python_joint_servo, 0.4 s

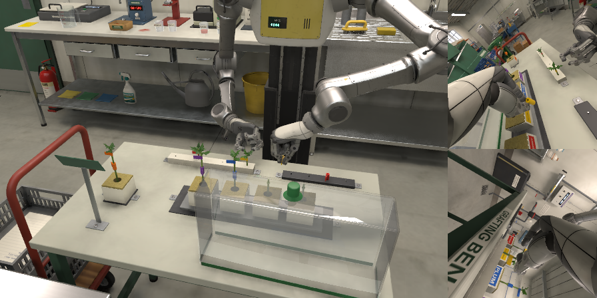R joints -27 13 -24 97 -60 34 -28, 404 -90 61, 97 18 -13, -17 98 5, 9, tips 17 33 122, 18 69 124, 7 47 80, -11 43 71. L joints 61 49 -81 109 79 -32 -14, 567 47 147, 0 -10 -99, -14 99 -10, 0, tips 17 -40 135, 19 -54 135, 7 -48 69, -11 -46 60. Torso joints 858. Base. Camera 1500 142 776, -81 -24 -54, -27 96 -3
right.servo_j([-0.470, 0.222, -0.412, 1.694, -1.039, 0.589, -0.492])
right.gripper.move(0.009)
right.move_thumb(0.017, 0.033, 0.122)
right.move_index(0.018, 0.069, 0.124)
right.move_middle(0.007, 0.047, 0.080)
right.move_ring(-0.011, 0.043, 0.071)
left.servo_j([1.061, 0.851, -1.422, 1.894, 1.387, -0.565, -0.252])
left.gripper.move(0.000)
left.move_thumb(0.017, -0.040, 0.135)
left.move_index(0.019, -0.054, 0.135)
left.move_middle(0.007, -0.048, 0.069)
left.move_ring(-0.011, -0.046, 0.060)
torso.move(0.858)
base.move(0.000, 0.000, 0.000)

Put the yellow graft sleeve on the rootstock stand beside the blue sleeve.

right.servo_j([-0.460, 0.209, -0.416, 1.633, -0.996, 0.604, -0.555])
right.move_middle(0.006, 0.047, 0.080)
left.servo_j([1.080, 0.764, -1.354, 1.740, 1.210, -0.593, 0.053])
left.move_thumb(0.018, -0.053, 0.131)
left.move_index(0.020, -0.048, 0.132)
left.move_middle(0.007, -0.048, 0.068)
left.move_ring(-0.011, -0.045, 0.061)
